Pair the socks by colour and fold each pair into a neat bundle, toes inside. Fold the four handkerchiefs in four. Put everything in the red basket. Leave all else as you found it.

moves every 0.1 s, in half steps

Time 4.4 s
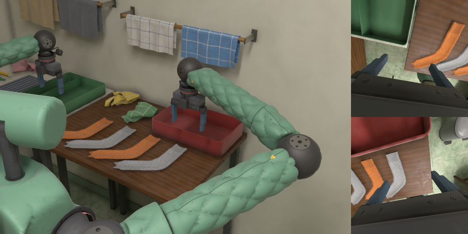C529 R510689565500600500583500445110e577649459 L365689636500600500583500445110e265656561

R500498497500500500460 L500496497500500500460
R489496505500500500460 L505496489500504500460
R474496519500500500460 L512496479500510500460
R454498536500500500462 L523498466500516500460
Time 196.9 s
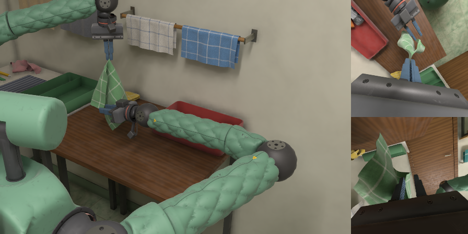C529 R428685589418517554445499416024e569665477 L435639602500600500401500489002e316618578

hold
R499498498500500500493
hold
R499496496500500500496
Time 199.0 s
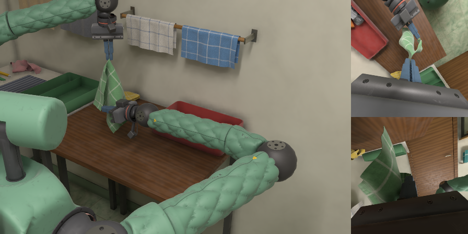C529 R428685589418518554445500416000e569665477 L435639602500600500401500489002e316618578

R504496485
R502496486
R500498490
hold
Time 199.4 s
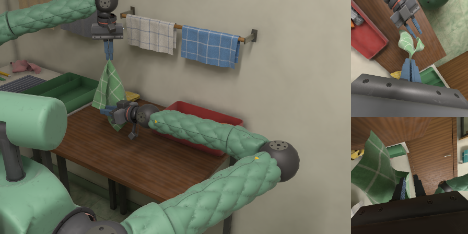C529 R429685587418518554445500416022e570664475 L435639602500600500401500489002e316618578

hold
hold
hold
hold
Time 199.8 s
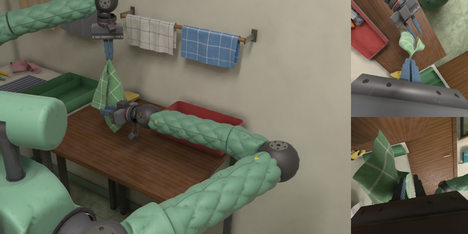C529 R429685587418518554445500416022e570664475 L435640602500600500401500489002e316618578

hold
hold
hold
hold
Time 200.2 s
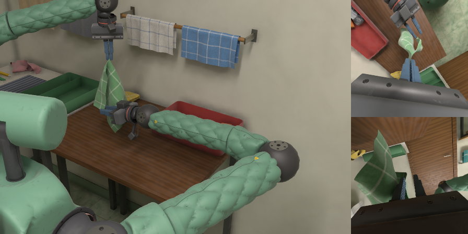C529 R429685587418518554445500416022e570664475 L435639602500600500401500489002e316618578

hold
hold
hold
hold
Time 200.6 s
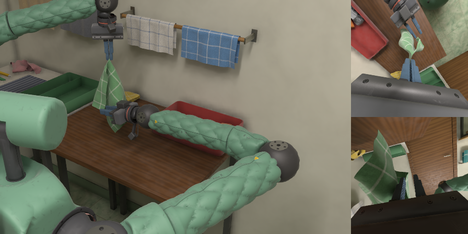C529 R429685587418518554445500416022e570664475 L435639602500600500401500489002e316618578

hold
hold
hold
R501496492501506502508
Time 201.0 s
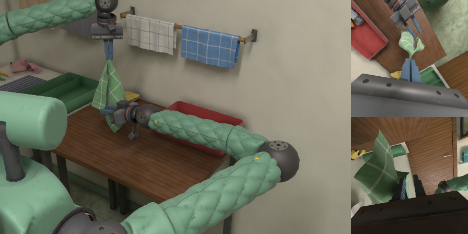C529 R429685587418518554445500416022e570664475 L435639602500600500401500489002e316618578

R505496486502510503500
R507494483504512505500
R507498483504514505500
R511498485504516505500e473412497
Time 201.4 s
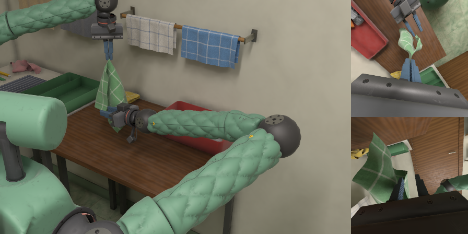C529 R430685584422514561439500421030e565639473 L435639602500600500401500489002e315618578

R514500485504518505500e472424498
R518502487506522505500
R516500488507524507500
R515500489507524507500
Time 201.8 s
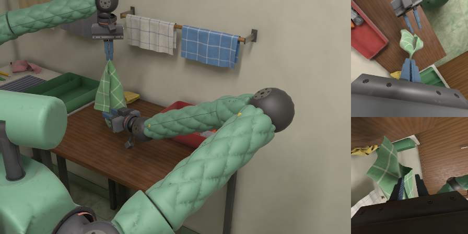C529 R433685582430509571429500430030e558621472 L435640602500600500401500489002e316617579

R511500492506520505500
R509500496505516504500
hold
R500498497500504500500
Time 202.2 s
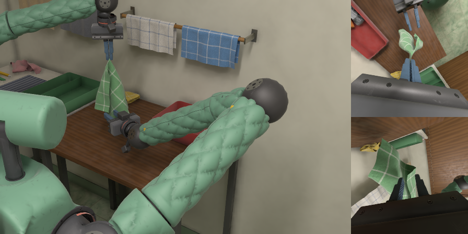C529 R435686581439504580420500439030e554617473 L435639602500600500401500489002e316617579

hold
R499496496
hold
hold
